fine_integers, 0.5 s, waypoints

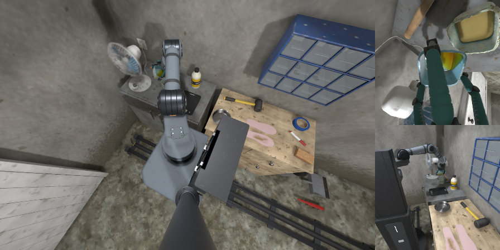R 556 -542 128, 62 1 -78, -78 -2 -62, 106. Camera -34 114 914, 18 -37 -91, -90 -43 0
55587,-54238,12809,-18607,18078,-6328,10551

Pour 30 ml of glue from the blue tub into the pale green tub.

55341,-54114,13362,-17556,17309,-7542,9635
